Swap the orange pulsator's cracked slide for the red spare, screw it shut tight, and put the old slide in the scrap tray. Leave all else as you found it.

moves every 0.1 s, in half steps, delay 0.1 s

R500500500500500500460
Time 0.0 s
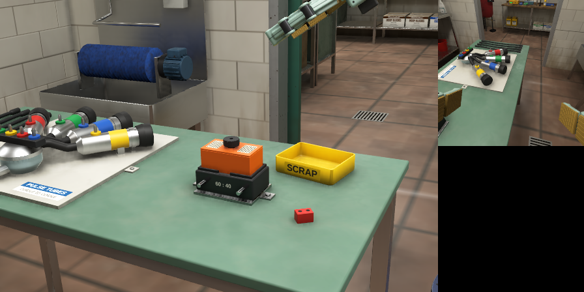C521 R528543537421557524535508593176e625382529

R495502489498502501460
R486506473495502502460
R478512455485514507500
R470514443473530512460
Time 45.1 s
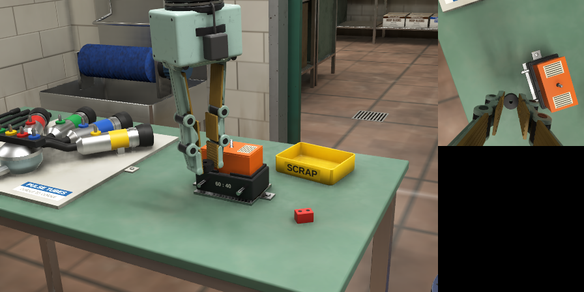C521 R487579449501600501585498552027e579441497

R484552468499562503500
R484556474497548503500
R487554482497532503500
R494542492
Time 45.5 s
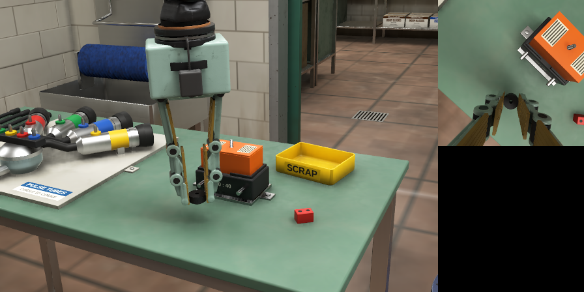C521 R483590442501600501600499509027e575453492

R498526496499504503500
R500516500
R500510500
hold
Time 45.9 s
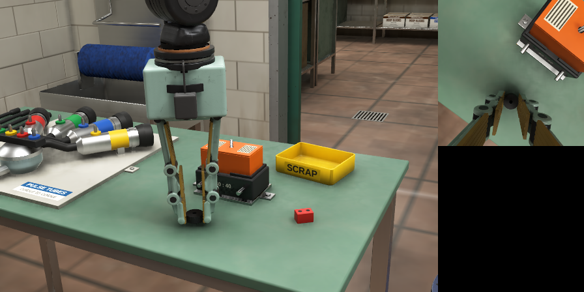C521 R482597441500600500600500502027e574457491

hold
R500502500
hold
hold
R500500500500500500514
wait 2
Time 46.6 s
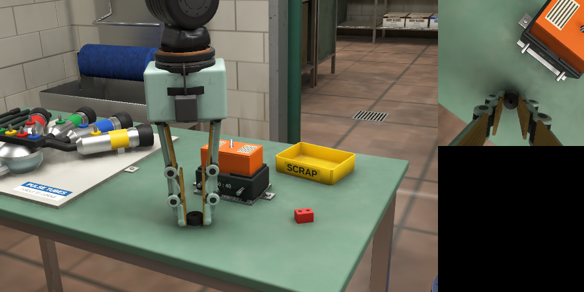C521 R482597441500600500600500502028e574457491

hold
hold
hold
R500486500
R500466500
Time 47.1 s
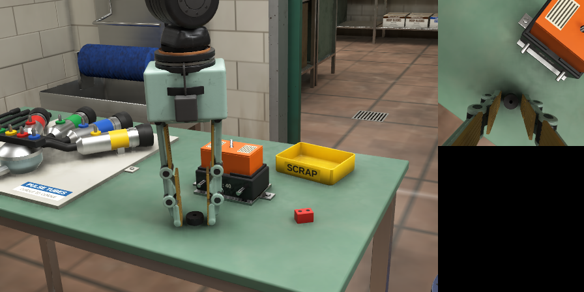C521 R482597441500600500600500502042e574457491

R502438499
R503422501
R503414507500506511500
R504418514502510523500
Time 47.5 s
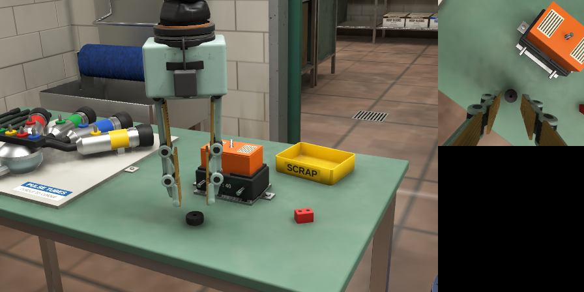C521 R482583441498600500600502502042e579446493

R509434516510500533500
R508454518522486539500
R507472516526476539500
R509474516524470535500
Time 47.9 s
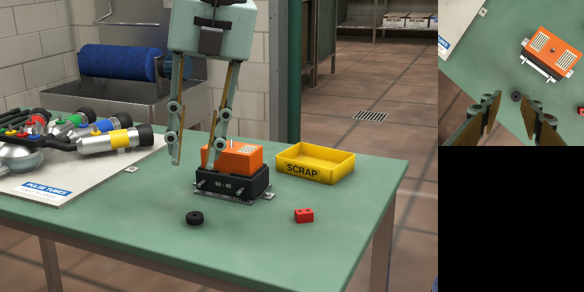C521 R484572444478597505597522504042e590430492

R507480516523466531540
R507484515518464527540
R507484516512466523540
R511484519501468517540
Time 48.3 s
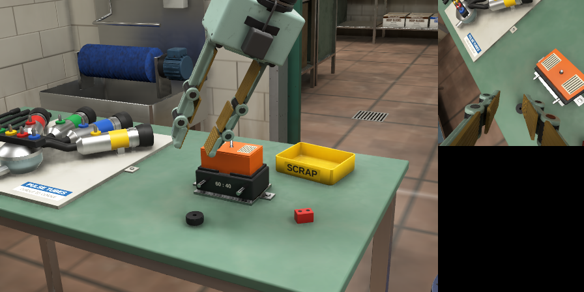C521 R485566448451587509583544534060e602416492

R513486520495470513540
R517484528478484505536
R517486528461502496500
R517486534447516489500
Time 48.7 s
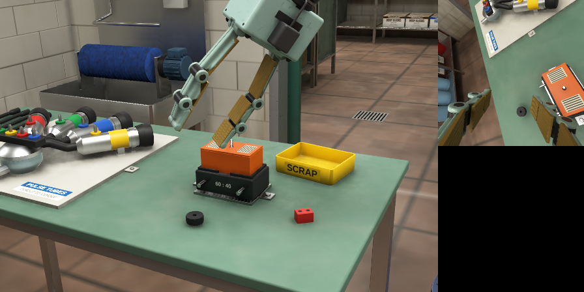C521 R488564452443582496573553544086e605409499

R521490537440522483500
R522494540436526478500
R524498540437528476500
R527504536438526473500
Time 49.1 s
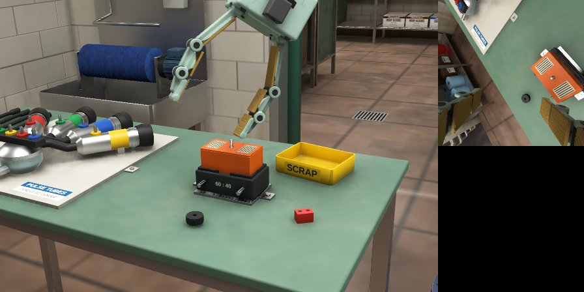C521 R491560459449580470583556508117e604401516

R523504536439526470500
R520508539438526469500
R517524538438526464500
R514540536443524464500
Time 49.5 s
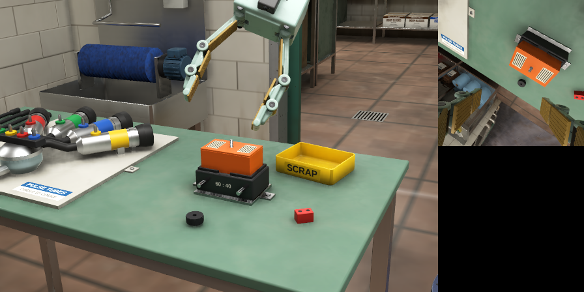C521 R497561467456572446589533469117e598402531

R509564525459516472500
R504580514475508483500
R498576505489504490500
R497560503
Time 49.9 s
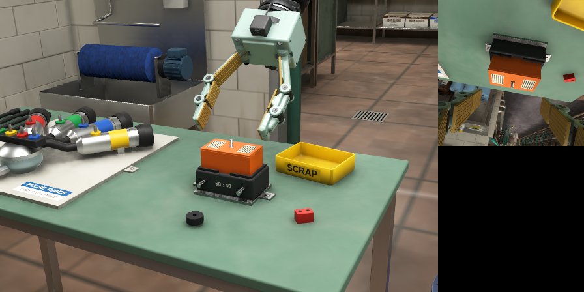C521 R500573472461561431588502452117e584415540

R498544501
R498532501501500502500
R498516501
hold
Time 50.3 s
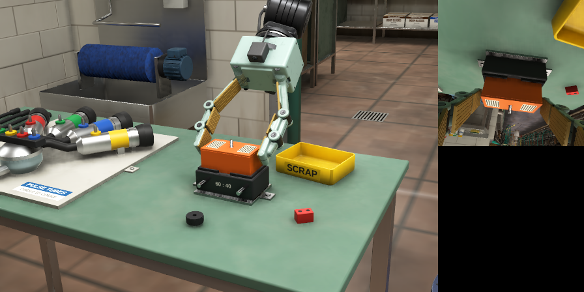C521 R499583472462561430587500452117e577423539

R501500502
hold
R500500500500500500460
R499500498500500500460
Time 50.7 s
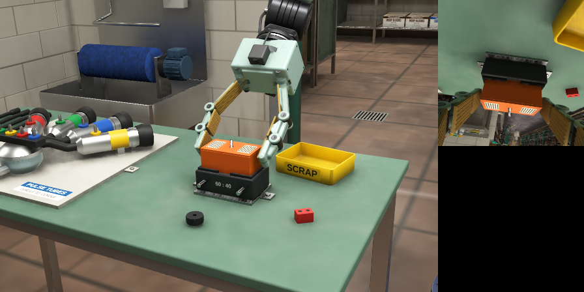C521 R500584472461561431587500451117e577423539

R500500500500500500460
R500500500500500500460
R500500500500500500460
R500500500500500500490
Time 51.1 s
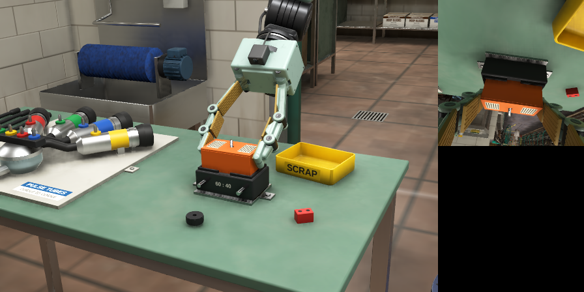C521 R499584472461561430587500451099e577423539

R500500500500500500490
R500500500500500500490
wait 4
R500490500
R500478500
R500468500
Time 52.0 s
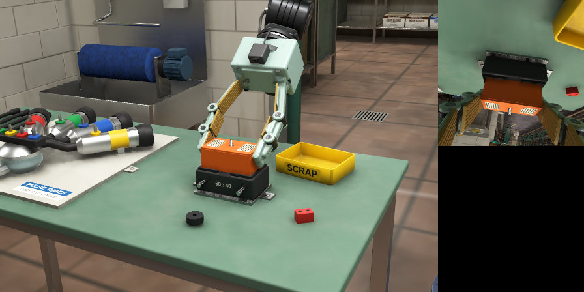C521 R499582472461560431587500451099e578422539

R500464500
R500450500
R501432502
R501424506501498502500
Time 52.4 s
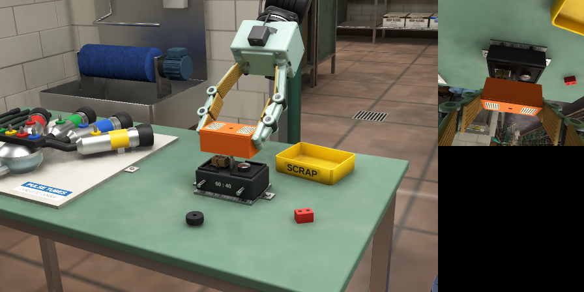C521 R499573472461561431587500451099e582417540

R498430516500500504500
R495454537
R493486558497502503500
R490522577
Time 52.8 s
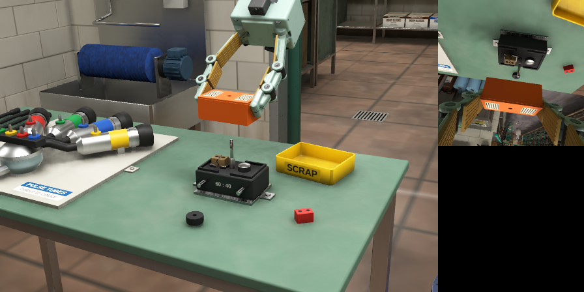C521 R499560478459560431587503451099e590407544

R490548585500500500500
R490564585
R493570582
R490574577
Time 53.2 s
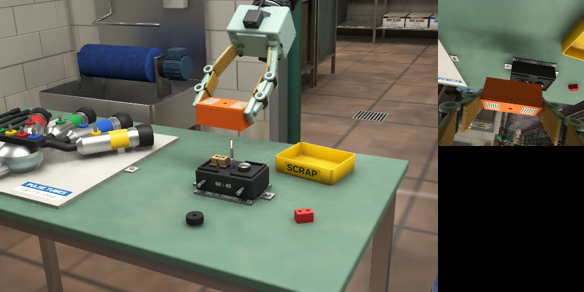C521 R497573498459559431587502451099e581416558

R492576571502498499500
R495578557
R496574541501502497500
R498556521501504497500
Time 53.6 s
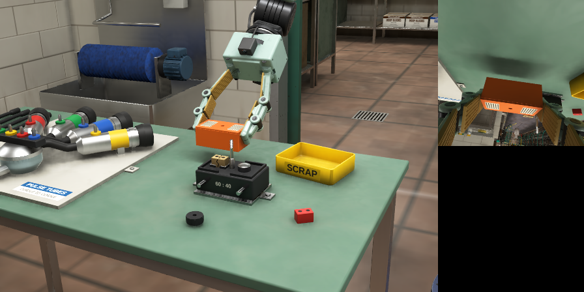C521 R495588510461560430588502452099e573426567

R499536507
R501520502
R500512500502500499500
hold
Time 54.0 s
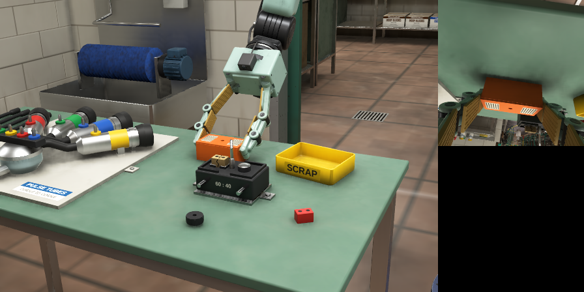C521 R495595512460560431587501451099e568433569

hold
hold
R500500500500500500515
hold
hold
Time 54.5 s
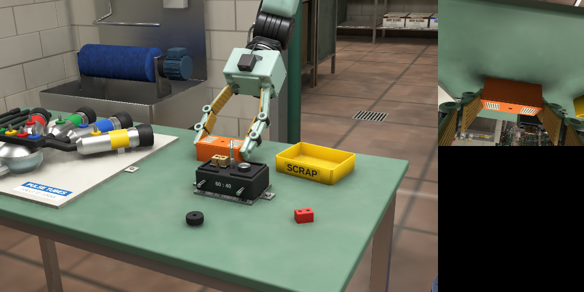C521 R495595512461560431587501451099e568433569

hold
hold
hold
R500484500
R499466498502502499500
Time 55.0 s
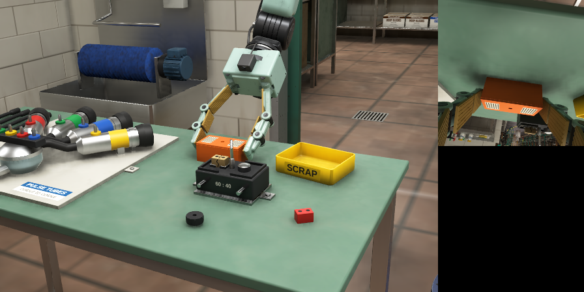C521 R495595512461560431587501451114e568433569

R499444487513502499500
R499432472526502499500
R500434461539506498500
R497446460547512497460
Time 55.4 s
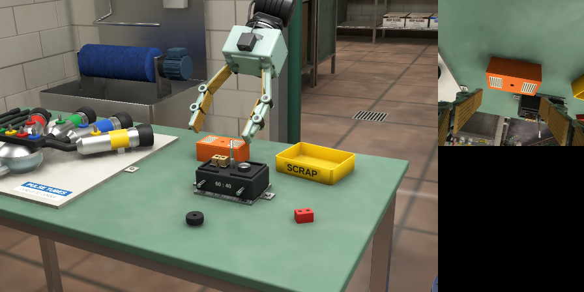C521 R495581507459570442586508450114e581416558

R497456458551516497460
R497458460552518499460
R497460460549522502460
R495462459548524505460
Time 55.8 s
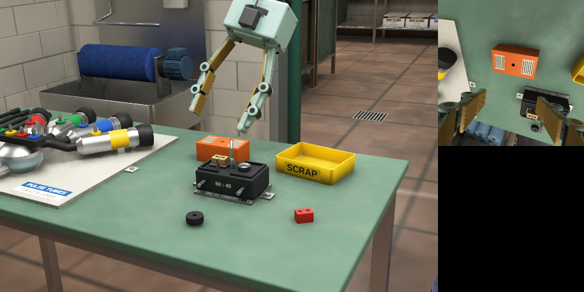C521 R494574500456584470581523446094e593404542

R498464455545526508460
R496460456539534509462
R492466462519550504500
R497476469500564500500
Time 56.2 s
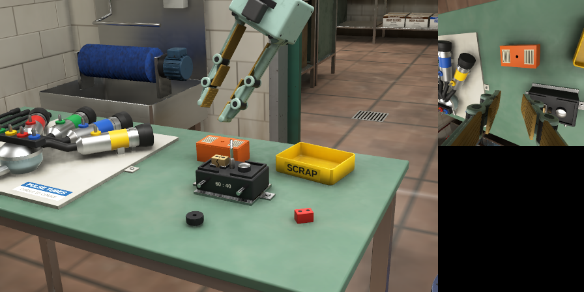C521 R494566491449586504567542439037e603401520

R498486477485570496500
R501490478478570495500
R499492483474568490500
R498492481470566487500
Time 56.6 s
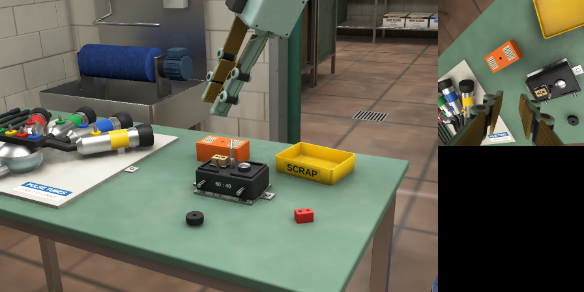C521 R494563486459589517528531409035e604404510

R498492481469564485500
R499496478468564482500
R498498475464562479500
R497502473465558476500
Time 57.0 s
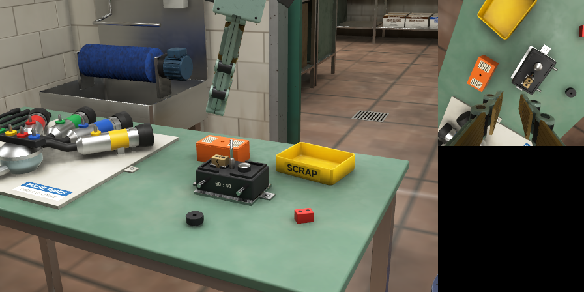C521 R494561481478597512482508402035e599408511

R499522468473548473500
R496550467483534472500
R497574479492518482500
R498584495496506491500
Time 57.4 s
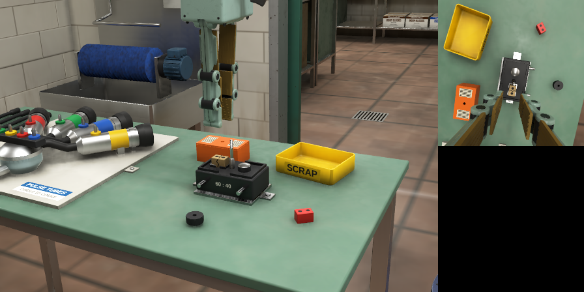C521 R493567475498600501452500412035e589418513

R499574503
R499558503
R501540502
R498528501499500503500
